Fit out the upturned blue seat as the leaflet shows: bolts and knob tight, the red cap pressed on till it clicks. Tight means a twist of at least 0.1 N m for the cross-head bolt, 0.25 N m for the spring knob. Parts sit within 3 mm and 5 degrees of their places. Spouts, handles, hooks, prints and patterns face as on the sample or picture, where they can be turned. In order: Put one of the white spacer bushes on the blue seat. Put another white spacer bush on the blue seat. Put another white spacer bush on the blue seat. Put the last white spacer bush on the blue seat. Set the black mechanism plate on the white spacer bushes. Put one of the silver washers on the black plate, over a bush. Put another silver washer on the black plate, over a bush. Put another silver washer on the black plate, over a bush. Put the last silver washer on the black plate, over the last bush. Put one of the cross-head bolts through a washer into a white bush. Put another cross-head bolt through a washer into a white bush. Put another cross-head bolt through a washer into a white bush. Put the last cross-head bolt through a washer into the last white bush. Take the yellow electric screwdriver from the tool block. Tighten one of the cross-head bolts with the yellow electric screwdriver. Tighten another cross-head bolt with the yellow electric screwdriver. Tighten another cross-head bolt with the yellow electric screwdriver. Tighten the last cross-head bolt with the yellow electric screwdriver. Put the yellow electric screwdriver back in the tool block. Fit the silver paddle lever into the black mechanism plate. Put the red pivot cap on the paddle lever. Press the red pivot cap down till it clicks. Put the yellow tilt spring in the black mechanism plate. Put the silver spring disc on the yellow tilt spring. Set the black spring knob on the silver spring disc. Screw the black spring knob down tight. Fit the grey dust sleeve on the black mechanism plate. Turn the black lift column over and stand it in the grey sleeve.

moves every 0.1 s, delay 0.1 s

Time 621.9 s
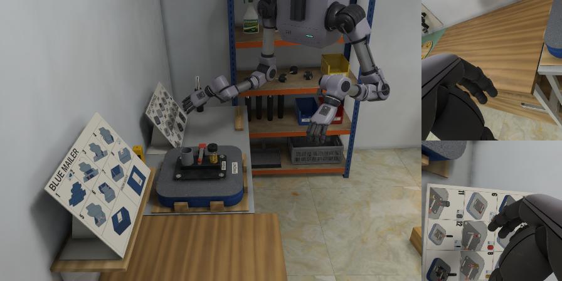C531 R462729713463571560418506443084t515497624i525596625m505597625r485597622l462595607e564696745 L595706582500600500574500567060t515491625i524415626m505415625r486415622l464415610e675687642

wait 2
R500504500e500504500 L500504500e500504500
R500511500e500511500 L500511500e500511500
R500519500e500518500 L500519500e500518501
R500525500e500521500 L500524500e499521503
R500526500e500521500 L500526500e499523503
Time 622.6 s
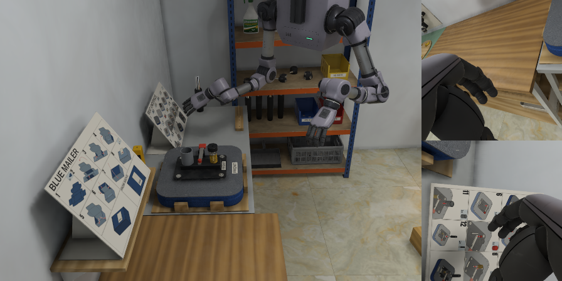C531 R462734714463571560418506443084t515497624i525596625m505597625r485597622l462595607e564700745 L595710582500600500574500567060t515491625i524415626m505415625r486415622l464415610e675691642

R500522500e500521500 L500523500e500521501
R500519500e500521500 L500519500e501520499
R500514500e500521500 L500513500e501519496
Re500513500 L500506500e501512496
hold
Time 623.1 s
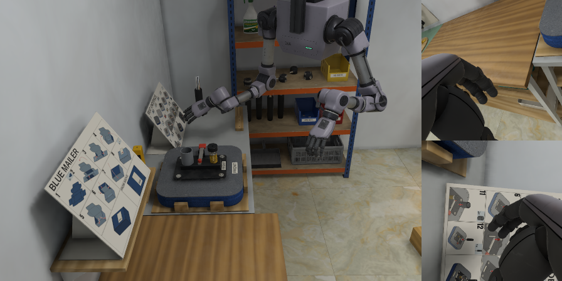C531 R462745714463571560418506443084t515497624i525596625m505597625r485597622l462595607e564711745 L595722582500600500574500567060t515491625i524415626m505415625r486415622l464415610e675703642

hold
hold
hold
R501501510502500502500 L500501500
R502501522505501503500
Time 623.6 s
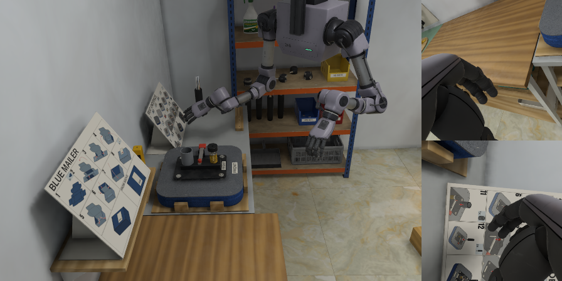C531 R462745714463571560418506443084t515497624i525596625m505597625r485597622l462595607e564712745 L595722582500600500574500567060t515491625i524415626m505415625r486415622l464415610e675704642

R503502533507501505500
R503502539508501506500
R503502544509502507500
R503502548510502507500
R504502550511502508500
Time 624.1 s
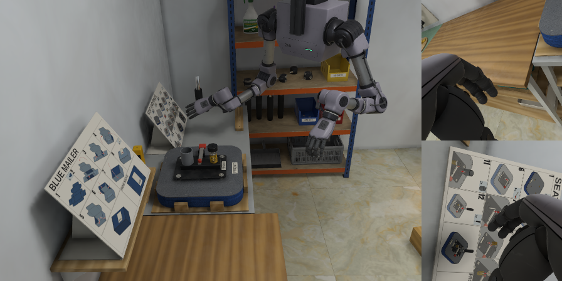C531 R463746731459559570416505446084t515497624i525596625m505597625r485597622l462595607e567711759 L595722582500600500574500567060t515491625i524415626m505415625r486415622l464415610e675704642

R504502550511502508500
R503502550511502508500
R503502550511502508500
R503502550511502507500
R504503551511502507500
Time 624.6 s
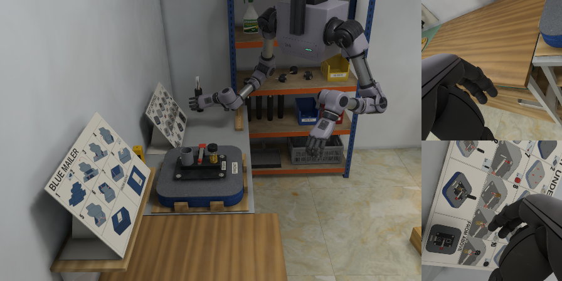C531 R466746758454537581414504450084t515497624i525596625m505597625r485597622l462595607e568704781 L595722582500600501574500567060t515491625i524415626m505415625r486415622l464415610e675703642

R503502551511502508500
R503502549510502508500
R503502549510502508500
R503504550511502507500
R503507546510502507500
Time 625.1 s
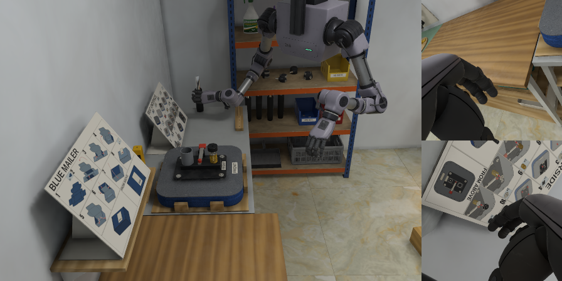C531 R468746783454517587412502453084t515497624i525596625m505597625r485597622l462595607e566694796 L595722582500600500574500567060t515491625i524415626m505415625r486415622l464415610e675703642

R502512537508501506500
R502520522
R501525507
R500522499
R500516498
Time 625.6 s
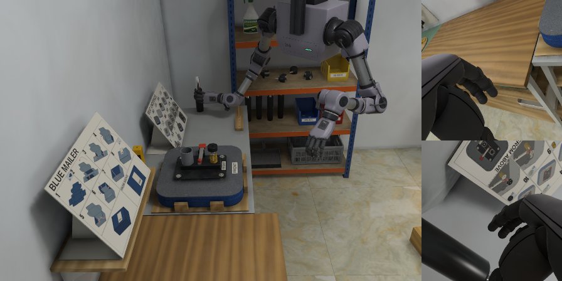C531 R470753802454500589411500454084t515497624i525596625m505597625r485597622l462595607e563695796 L595722582500600500574500567060t515491625i524415626m505415625r486415622l464415610e675704642

R500508500
hold
hold
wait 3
R500500501
hold
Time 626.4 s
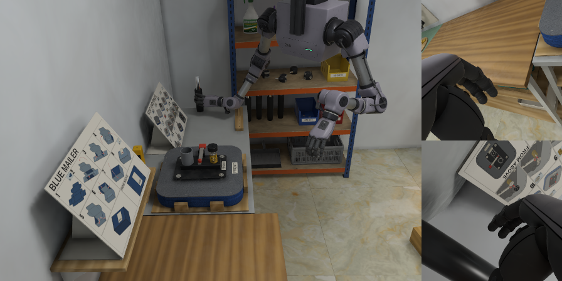C531 R470758801454501589411500454084t515497624i525596625m505597625r485597622l462595607e563697793 L595722582500600500574500567060t515491625i524415626m505415625r486415622l464415610e675704642

R500500501
hold
hold
R496503506501500500500t500504500i500496500m500496500r500497500l501497501
R492506513t500504501i500497501m500499500r500496500
R486508521t500511501i500494501m500497500
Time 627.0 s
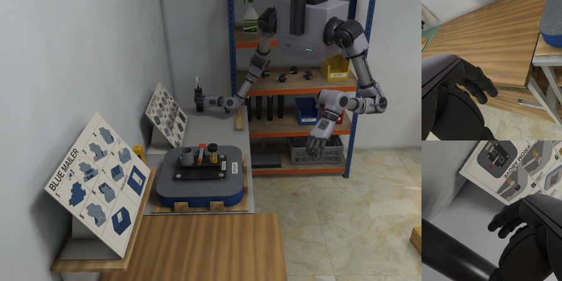C531 R470758802454501589411500454084t515497624i525596625m505596625r485597622l462595607e562697793 L595722582500600500574500567060t515491625i524415626m505415625r486415622l464415610e675704642

R483509528t500502500i500499500m500498500l500501500
R483507531500501500500t500505500i500497500r500499500l500500501
R483504531t500496499i500502499
R484504529i500501500
R486503525l500499500
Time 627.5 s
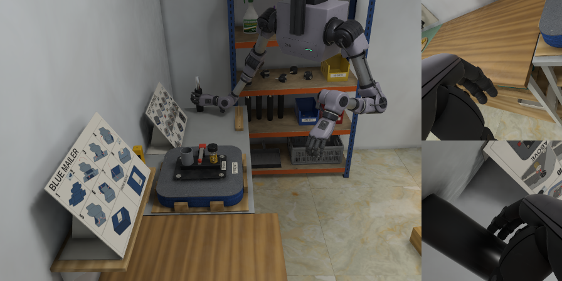C531 R461762817455499589411500455072t515505625i524591626m505593625r485593622l463591608e553696791 L595722582500600500574500567060t515491625i524415626m505415625r486415622l464415610e675704642

R491502517t500499500l500499501
R494501510l500499501
R498501505
Rl500501500
hold
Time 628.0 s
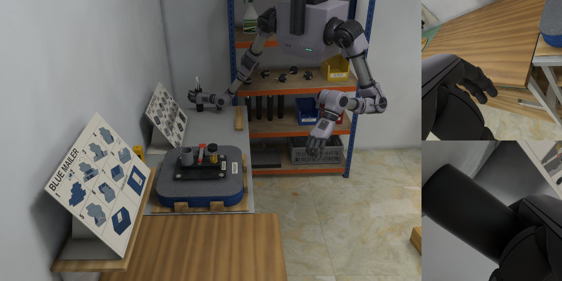C531 R457763826455499589411500455076t515501624i525592626m505593625r485593622l463591609e547696790 L595722582500600500574500567060t515491625i524415626m505415625r486415622l464415610e675704642

Rl500502499
Rt500502500m500498500r500498500
R500500500t500505500i500496500m500495500r500495500
Rm500495500l500501500
Rt500505500m500495500r500495500
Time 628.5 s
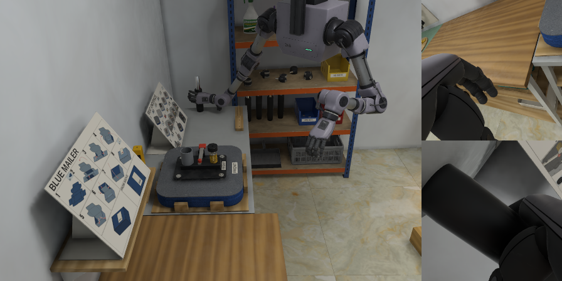C531 R457763826455500589411500455073t515503624i525591626m505591625r485591622l462592608e547696790 L595722582500600500574500567060t515491625i524415626m505415625r486415622l464415610e675704642

Rt500505500i500496500m500495500r500495500
Rm500495500r500495500l500502499
Rt500504500i500496500m500495500r500495500
Rt500504500i500496500m500495500r500495500
Rt500504500i500496500m500495500r500495500
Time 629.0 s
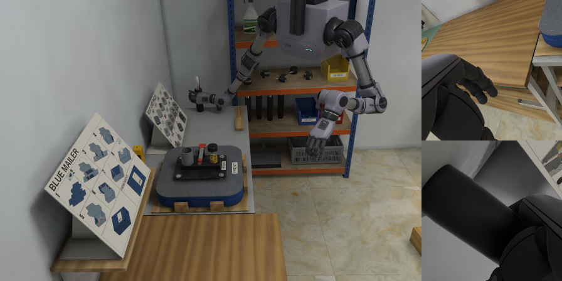C531 R457763826455500589411500455060t515509624i524586626m505583625r486583622l462593607e547696790 L595722582500600500574500567060t515491625i524415626m505415625r486415622l464415610e675704642

Rt500504500i500496500m500495500r500495500
Rt500504500i500495500m500495500r500495500
Rt500504500i500495500m500495500r500495500
Rt500504500i500495500m500495500r500495500
Rt500503500i499494500m500495500r500495500
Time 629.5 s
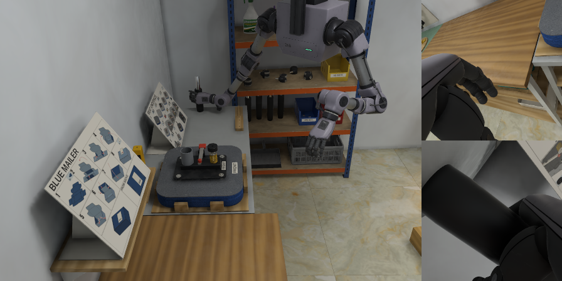C531 R457763826455500589411500455046t515516624i523578626m505575625r487575622l462593608e547696790 L595722582500600500574500567060t515491625i524415626m505415625r486415622l464415610e675704642

Rt500503500i499494500m500495500r500495500
Rt500503500i499494500m500495500r500495500
Rt500504500i499494500m500495500r500495500
Rt500504500i499494500m500495500r500495500
Rt500504500i499494500m500495500r500495500
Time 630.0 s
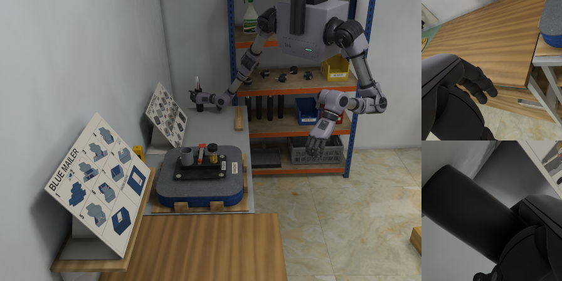C531 R457763826455500589411500455033t515521624i522569626m505567625r487567622l462593608e547696790 L595722582500600500574500567060t515491625i524415626m505415625r486415622l464415610e675704642

Rt500504500i499493500m500495500r500495500
Rt500504500i499493500m500495500r500495500
Rt500501500i500498500m500495500r500495500
Rt500499500m500495500r500495500
Rt500498500i500501499m500495500r500495500
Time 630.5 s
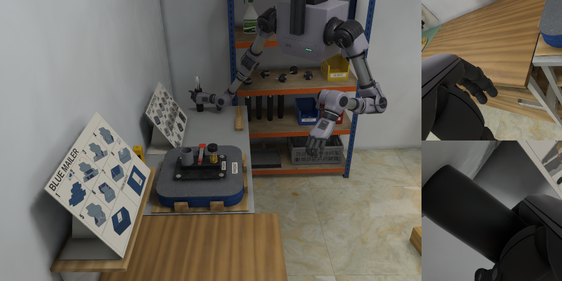C531 R457763826455500589411500455020t515525625i522561626m505559625r488560622l462593607e547696790 L595722582500600500574500567060t515491625i524415626m505415625r486415622l464415610e675704642

Rm500495500r500495500
Rm500494500r500494500
Rt500510498i500495499m500499499r500498500l500499501
Rt502526493i499487496m500496497r500496498l500498501
Rt504538484i498480492m500493495r500498499
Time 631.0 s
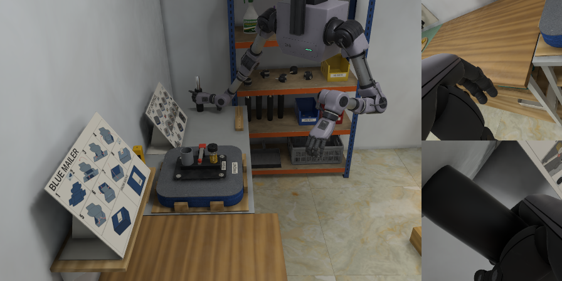C531 R457763826455500589411500455016t515525624i522561625m505552625r489552622l462593607e547696790 L595722582500600500574500567060t515491625i524415626m505415625r486415622l464415610e675704642

Rt504533484i498481491m500492495r500494497
Rt503523489i499485493m500495497r501492496l500497501
Rt502519491i499488495l500497501
Rr500495498l500498501
Rr500498499l500495501
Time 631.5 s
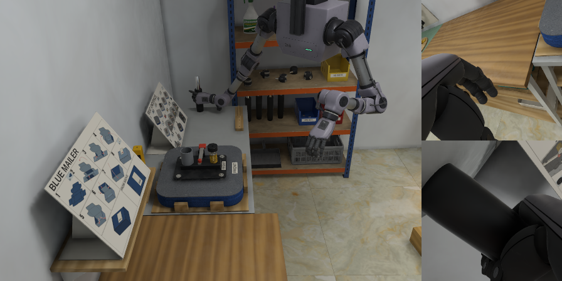C531 R457763826455499589411500455000t517541619i521552621m505546621r489548619l463590609e547696790 L595722582500600500574500567060t515491625i524415626m505415625r486415622l464415610e675704642

hold
Rt501520491l499499500
hold
hold
Rm500499499r500499500l498501500
Rt501520492l498501499
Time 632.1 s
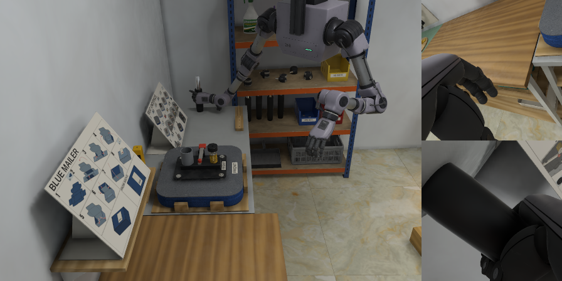C531 R457763826455500589411501455000t517540619i521551621m505546621r489547618l464587610e547696790 L595722582500600500574500567060t515491625i524415626m505415625r486415622l464415610e675704642

Rl498501500
Rt501520492l498500500
Ri499490496l498499500
Rl498499500
Rt501520492l498500500
Rl498500500
Rl498499500
Rt501519492r500498500l498500500
Rt501519493l498500500
Rl498500500
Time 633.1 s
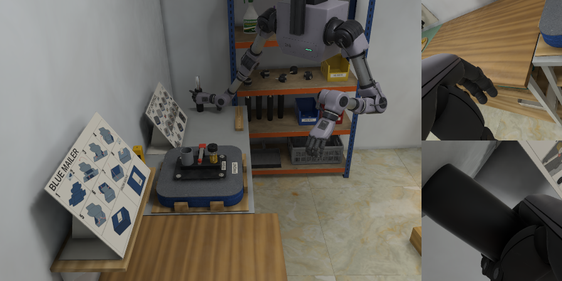C531 R457763826455500589411500455000t516540619i521551622m505546621r489548620l463589609e547696790 L595722582500600500574500567060t515491625i524415626m505415625r486415622l464415610e675704642

Ri499490496l498500500
Rl497501500
Ri499491496l497500500
R500499500l497502499
Rt500519493i499491497r500498499l497502499
Rl497502499
R500498500t500518493l497502499 L498501500
R500493500i499490496r500497499l497502499 L491505497501502501500
R499485500l497502499 L482510494502505503500
R497475499499500500500l497502499 L471515491503508505500
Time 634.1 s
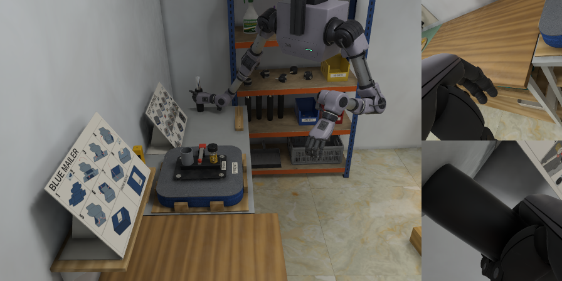C531 R458762826455499589411500455000t516540620i521552622m505546621r489549620l462592608e547696791 L594723582500600501575500566060t515491625i524415626m505415625r486415622l464415610e673705642

R497468494497501500500r500498499l497502499 L464518491503509506500
R498470480492504499500l497502499 L458517491503510507500
R499475465487507498500l497503499 L454515492503511508500
R499480454484509498500i499491496l497503498 L450512493503511509500
R499482453483509498500i499491497l498503499 L449509495502511510500
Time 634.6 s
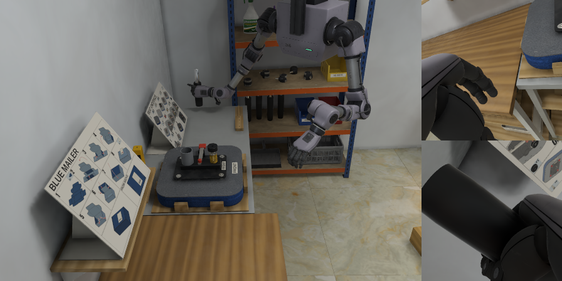C531 R457749818460509591408497461000t516540620i521552622m505546621r489548619l462595607e553688802 L574732578489599508585505552060t515491625i524415626m505415625r486415622l464415610e655709640

R499482454483509498500t499518494l498502499 L448506499501511511500
R499483455483509499500t499520491i499489495r500495498l500497501 L449503501501510511500
R499483454482509498500l500499501 L449500503501510511500
R498482453482508498500 L449497504500509511500
R498482455482508497500t500519492i499490496r500496498l499500500 L449495506499509510500
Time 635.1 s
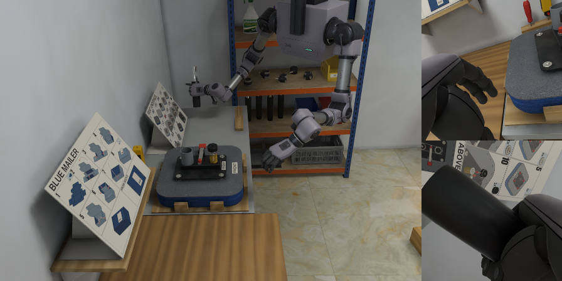C531 R457742793476537590403490479000t515540619i521551621m505546621r489548619l462595607e553692797 L546734578474595516592520535060t515491625i524415626m505415625r486415622l464415610e633709638

R499482457482507497500 L450493508499509510500
R499482456482506497500 L451490510500508511500
R499482457482506497500t500519493r500498499l499501499 L452488511500508511500
R500483457482505497500 L453486512499508510500
R499483458482504497500 L454485513499507510500
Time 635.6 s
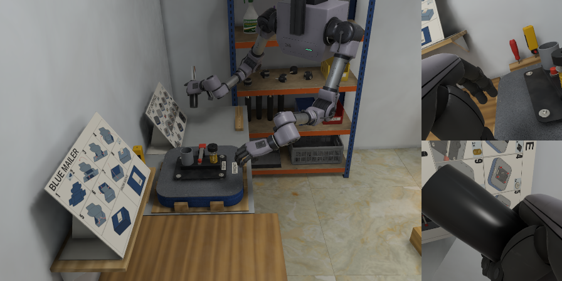C531 R457734769489565575401490495000t515540619i521551621m505546621r489547618l462595607e548699786 L519730584459589521591538519060t515491625i524415626m505415625r486415622l464415610e614704636

R499483458481504497500l499501500 L455484516499507510500
R499482459480504497500 L457483516498507510500
R500483458480504496500i499491496l498502499 L463483515498506508500
R500483459481503496500t500521491i499490496l500499500 L471486513499504507500
R500484460482502497500 L480490509500503505500
